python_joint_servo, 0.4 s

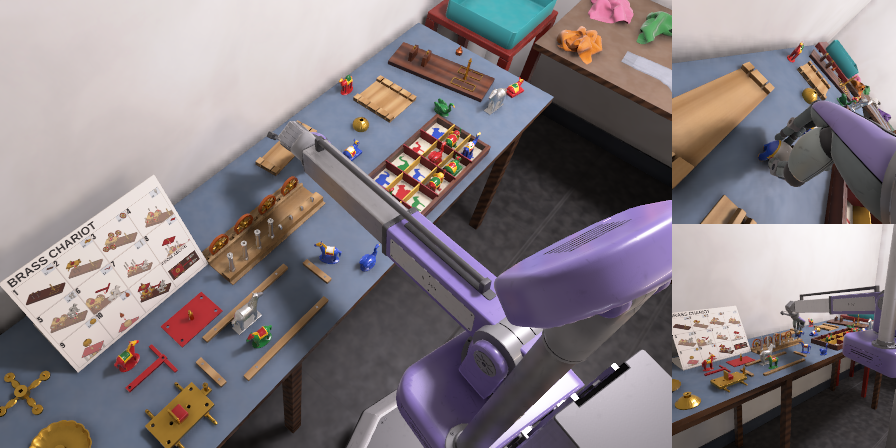R joints -3 80 316 -37 -70 74, 888 -59 42, -5 -2 -100, 46 -89 0, 25, tips 15 26 122, 24 65 123, 6 67 123, -8 30 72, -16 30 62. Torso joints 682. Base. Camera -113 593 1405, 46 -35 -82, -55 -84 5
arm.servo_j([-0.048, 1.398, 0.316, -0.643, -1.220, 1.300])
arm.gripper.move(0.025)
arm.move_thumb(0.015, 0.026, 0.122)
arm.move_index(0.024, 0.065, 0.123)
arm.move_middle(0.006, 0.067, 0.123)
arm.move_ring(-0.008, 0.030, 0.072)
arm.move_little(-0.016, 0.030, 0.062)
torso.move(0.682)
base.move(0.000, 0.000, 0.000)

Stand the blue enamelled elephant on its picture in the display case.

arm.servo_j([-0.047, 1.402, 0.315, -0.642, -1.223, 1.297])
arm.gripper.move(0.010)
arm.move_thumb(0.016, 0.037, 0.119)
arm.move_index(0.023, 0.059, 0.122)
arm.move_middle(0.006, 0.061, 0.122)
arm.move_ring(-0.008, 0.030, 0.071)
arm.move_little(-0.015, 0.030, 0.064)
